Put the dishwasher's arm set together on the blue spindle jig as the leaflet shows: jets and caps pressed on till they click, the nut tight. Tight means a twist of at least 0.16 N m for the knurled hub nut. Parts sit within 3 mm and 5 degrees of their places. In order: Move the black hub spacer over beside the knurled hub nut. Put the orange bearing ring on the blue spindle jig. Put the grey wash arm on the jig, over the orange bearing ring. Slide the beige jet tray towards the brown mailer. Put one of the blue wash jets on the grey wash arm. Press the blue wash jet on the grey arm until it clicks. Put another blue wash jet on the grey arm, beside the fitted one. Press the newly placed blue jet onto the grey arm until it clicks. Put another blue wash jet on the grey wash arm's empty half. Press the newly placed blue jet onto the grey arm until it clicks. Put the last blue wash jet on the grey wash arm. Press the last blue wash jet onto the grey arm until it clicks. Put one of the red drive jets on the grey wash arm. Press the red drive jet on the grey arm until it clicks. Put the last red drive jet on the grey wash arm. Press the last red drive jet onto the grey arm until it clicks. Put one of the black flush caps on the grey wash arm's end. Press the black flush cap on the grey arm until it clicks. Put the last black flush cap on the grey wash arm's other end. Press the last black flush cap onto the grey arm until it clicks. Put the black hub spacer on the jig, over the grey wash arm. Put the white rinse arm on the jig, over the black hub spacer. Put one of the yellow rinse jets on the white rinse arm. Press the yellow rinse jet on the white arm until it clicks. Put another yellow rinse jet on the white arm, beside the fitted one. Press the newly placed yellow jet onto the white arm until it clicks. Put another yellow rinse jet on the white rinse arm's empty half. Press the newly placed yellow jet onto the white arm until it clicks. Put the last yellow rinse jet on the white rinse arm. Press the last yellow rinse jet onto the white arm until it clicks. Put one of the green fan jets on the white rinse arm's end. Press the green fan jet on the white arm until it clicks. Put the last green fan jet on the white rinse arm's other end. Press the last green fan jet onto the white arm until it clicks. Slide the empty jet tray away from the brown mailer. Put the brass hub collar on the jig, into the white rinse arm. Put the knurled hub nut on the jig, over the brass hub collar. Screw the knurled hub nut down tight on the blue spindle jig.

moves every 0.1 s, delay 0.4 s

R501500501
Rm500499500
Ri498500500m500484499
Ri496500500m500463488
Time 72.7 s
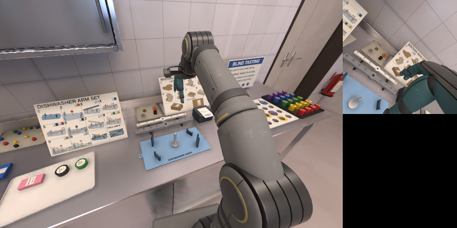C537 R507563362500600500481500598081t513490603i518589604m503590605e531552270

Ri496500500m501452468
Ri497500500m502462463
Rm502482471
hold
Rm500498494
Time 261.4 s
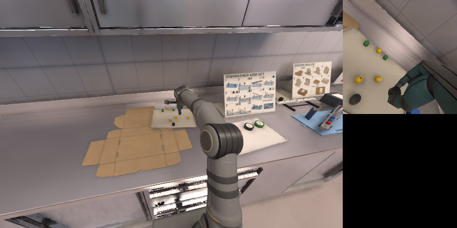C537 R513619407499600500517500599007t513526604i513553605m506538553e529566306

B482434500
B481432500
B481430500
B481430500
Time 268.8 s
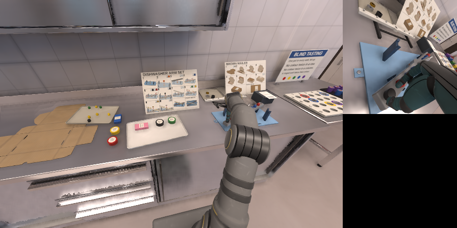C537 R587623397500600500567500574013t513522605i513557605m506537554e547566302

Rt501505498i501495498m500500499
R500502500t500502500i500498500m500499500
R500503500t500504499i500496499m500500499
R500506500t500507498i501493498m500500498e504501500
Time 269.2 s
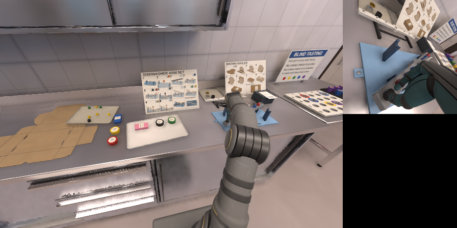C537 R587623397500600500567500574001t513530605i513549606m505537562e547566302

R500509500t500499500i500501500m500501500
R500512500m500500501
R500514500t500498501
R501511501
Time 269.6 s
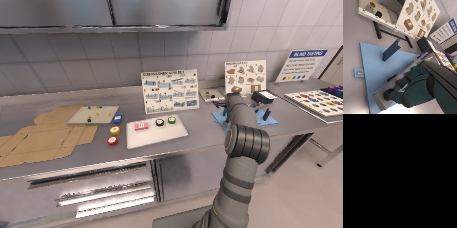C537 R587624397500600500567500574000t513533604i514546605m505536562e547566302

Rt500504499i500499500m500500499
Rt501509497i501495499m500500497
Rt501511496i501494498
Ri501495498m500500497
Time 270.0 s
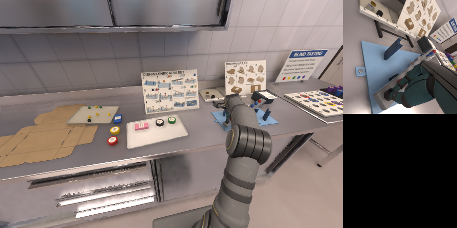C537 R587626398500600500567500574000t513532604i514543604m505537562e548566303

Rt501509497i501497499m500500497
R501511501t500507498i500499500
R501506501m500500497
R501502501t500506498
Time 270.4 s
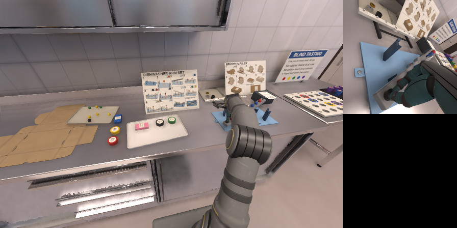C537 R587625398500600501567499574000t513531605i515542604m505537560e548566303

R501498501m500500498
R499494500t500505498i500501500
R493490499t500504499
R484488497t500503500i499502501m500500501
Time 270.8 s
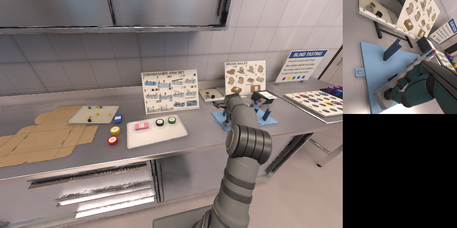C537 R587625398500600501567499574000t513532604i515541604m505537557e548566303

R467490494t500498500i499505501m500500502
R455494491t500491500i499511501
R453498491t500487500i499514500m500500505
R460499492t500488500i499512500
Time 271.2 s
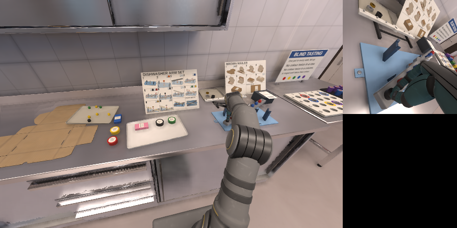C537 R586623397500600500568500574000t513533604i514543604m505537555e547566302

R475500495m500500504
hold
Rm500500502
Rm500500501
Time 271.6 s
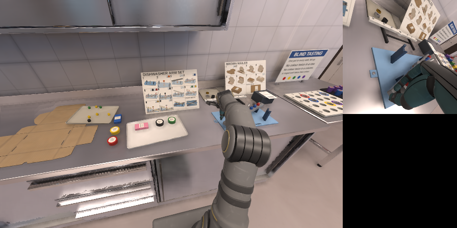C537 R572620395500600500567500574008t512525604i513554605m505537559e541561297

hold
hold
B500502500
B501507500
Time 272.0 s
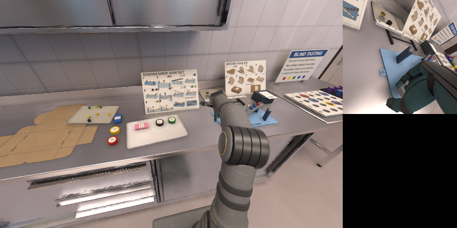C537 R568620394500600500568500574015t512520604i513559605m505537562e539560296

B503513500
B505520500
B506527499
B507534499
B509540499
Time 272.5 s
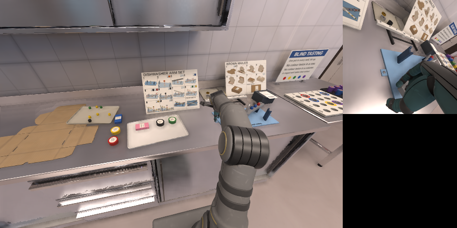C537 R567620394500600500567500574016t512520604i513559605m505537562e539560296

B510546499
B511551499
B512555499
B513559499
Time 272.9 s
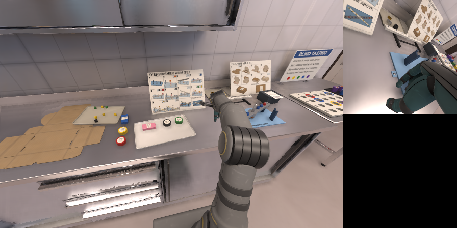C537 R567620394500600500567500574016t512520604i513559605m505537562e539560296

B513563499
B514566499
B515568499
B515570499
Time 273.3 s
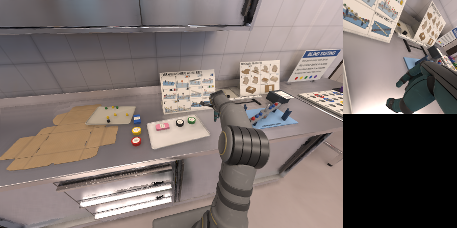C537 R568620394500600500567500574016t512520604i513559605m505537562e543560296

B515571499
B515572499
B516571499
B515570499
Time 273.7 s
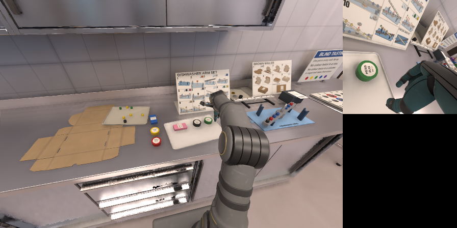C537 R568620394500600500567500574016t512520604i513559605m505537562e539560296

B515568499
B514566499
B514563499
B513559499
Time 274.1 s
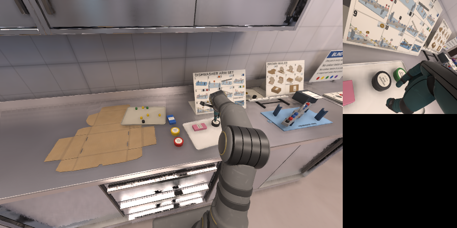C537 R568620394500600500567500574016t512520604i513559605m505537562e544560296

B512555499
B510550499
B509545499
B509539499
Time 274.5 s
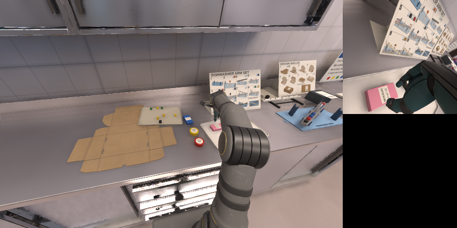C537 R568620394500600500568500574016t512520604i513559605m505537562e543560296

B508533499
B506527500
B504520500
B503513500
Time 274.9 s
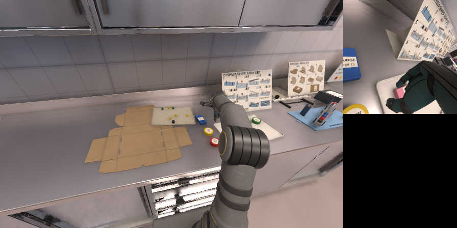C537 R568620394500600500568500574016t512520604i513559605m505537562e540560296

B501506500
hold
hold
hold
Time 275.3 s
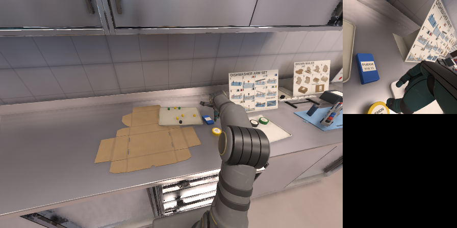C537 R568620394500600500568500574016t512520604i513559605m505537562e541560296

hold
R490502503500501500500
R478504506500503500500
R462507509500505500500
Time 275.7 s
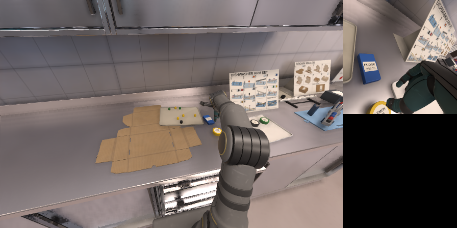C537 R568620394500600500567500574016t512520604i513559605m505537562e539560296

R452508512500507500500
R445510513500509500500
R442511514500510500500
R441511514500511500500
R442511514500511500500
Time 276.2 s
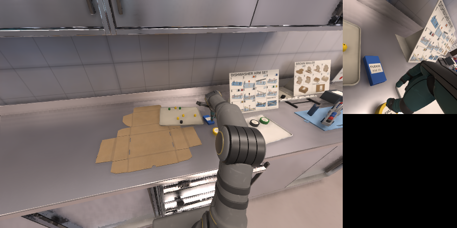C537 R560622396500600500570500571016t512520604i513559605m505537562e536561299

R442511514500510500500
R444510513500510500500
R451509511500508500500
R461507509
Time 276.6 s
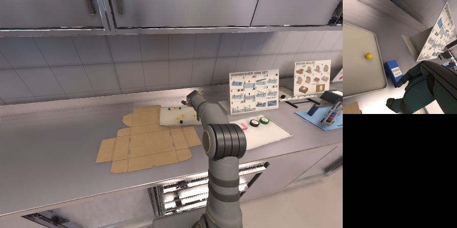C537 R543625400500600500577500564016t512520604i513559605m505537562e531565304

R476505506501503500500
R488502503
hold
hold
